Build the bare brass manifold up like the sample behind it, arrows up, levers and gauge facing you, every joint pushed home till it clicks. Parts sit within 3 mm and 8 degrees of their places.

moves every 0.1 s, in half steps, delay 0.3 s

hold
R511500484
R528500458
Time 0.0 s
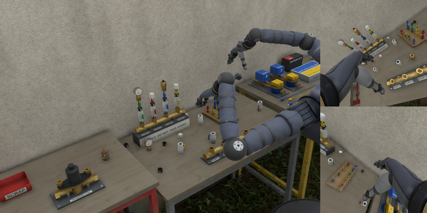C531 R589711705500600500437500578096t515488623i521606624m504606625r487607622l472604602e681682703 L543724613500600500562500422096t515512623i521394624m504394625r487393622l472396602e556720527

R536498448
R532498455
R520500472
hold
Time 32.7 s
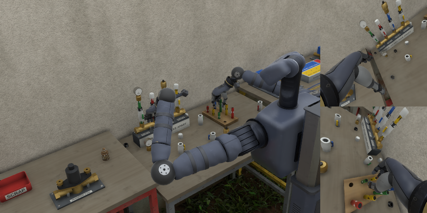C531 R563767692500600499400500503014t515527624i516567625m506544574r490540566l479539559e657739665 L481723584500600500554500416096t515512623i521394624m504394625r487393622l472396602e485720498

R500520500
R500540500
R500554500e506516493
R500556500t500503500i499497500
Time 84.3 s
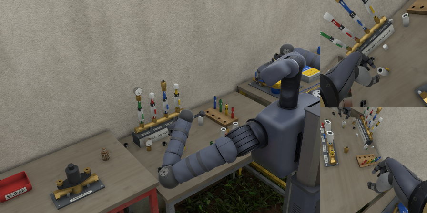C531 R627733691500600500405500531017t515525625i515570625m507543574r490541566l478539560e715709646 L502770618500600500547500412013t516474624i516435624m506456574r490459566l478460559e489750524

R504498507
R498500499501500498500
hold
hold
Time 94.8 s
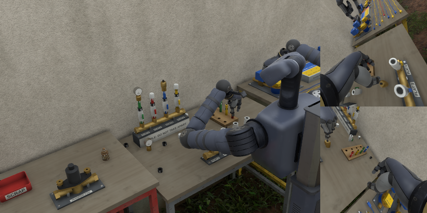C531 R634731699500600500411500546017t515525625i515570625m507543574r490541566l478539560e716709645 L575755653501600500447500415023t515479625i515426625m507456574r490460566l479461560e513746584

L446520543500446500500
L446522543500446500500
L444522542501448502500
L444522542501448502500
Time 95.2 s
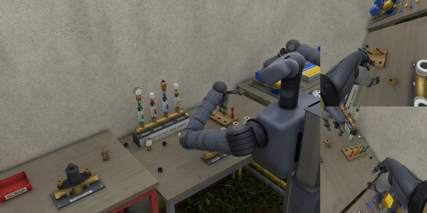C531 R634731699500600500411500546017t515525625i515570625m507543574r490541566l478539560e716709645 L563759663500600500485500401023t515479625i515427625m507456574r490460566l479461560e513747584

L441522546500446500500
L438524549500446500500
L438526551501448502500
L441524546501456502500
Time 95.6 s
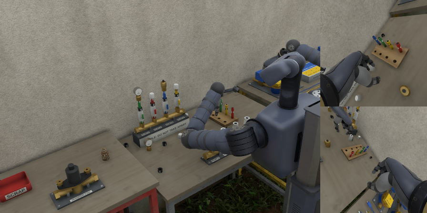C531 R634731699500600500411500546017t515525625i515570625m507543574r490541566l478539560e716709645 L551764672500600500525500403023t515479625i515427625m507456574r490460566l479461560e517747586

L452520536502466501500
L473510521500480500500
hold
L500500500
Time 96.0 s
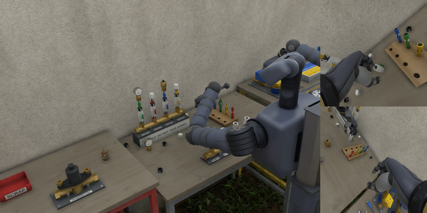C531 R634731700500600500411500546017t515525625i515570625m507543574r490541566l478539560e716709645 L538769683500600500557500418023t515479625i515427625m507456574r490460566l479461560e522745591

hold
hold
hold
L496510505e498496499
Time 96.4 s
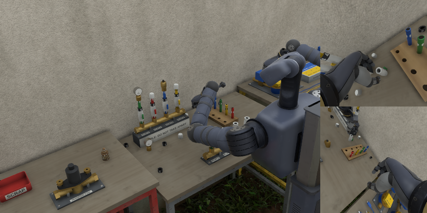C531 R634731699500600500411500546017t515525625i515570625m507543574r490541566l478539560e716709645 L536770684500600500562500421023t515479625i515427625m507456574r490460566l479461560e523744592

L494522513
L495532511
L498536506t500495500i500505500
L499530502502500501500
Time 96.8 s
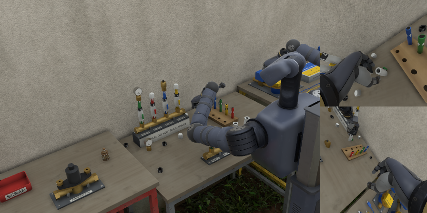C531 R634731699500600500411500546017t515525625i515570625m507543574r490541566l478539560e716708645 L535772686500600500562500421023t515479625i515427625m507456574r490460566l479461560e523744592

L500520500t500495500i500505500
L499510498t500495500i500506500
Lt500495500i500505500
Lt500495500i500506500
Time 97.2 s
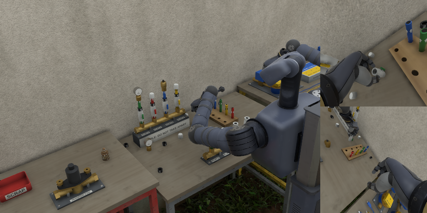C531 R634731699500600500411500546017t515525625i515570625m507543574r490541566l478539560e716708645 L535779687500600500561500421016t515475625i515431626m507456574r490460566l479461560e524746591

Lt500498499i500503499
Lt500493498i501508498m500501499r500500498l500500499
L500500500t501488496i502512496m500500497r500500497l501500497
Lt501486496i502513496
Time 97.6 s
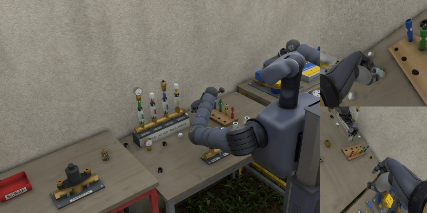C531 R634731699500600500411500546017t515525625i515570625m507543574r490541566l478539560e716708645 L535779686500600500561500421012t515472625i515434626m507456574r490460566l479461560e524747591

Lt501486496i502513496m500500497r500500497
Lm500500497r500500497l501500497
Lm500500497
L501490498500502500500m500500497r500500497
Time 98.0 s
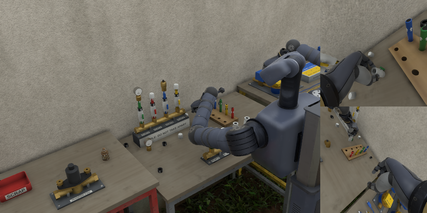C531 R634731700500600500411500546017t515525625i515570625m507543574r490541566l478539560e716708645 L535779686500600500561500421011t515471624i515435625m507456571r490460564l479461557e524747591

L499474496500506500500m500500497r500500497l500500498
L500460479500516500500
L505456454500530500500m500500497r500499497l500499498
L505460431500544500500
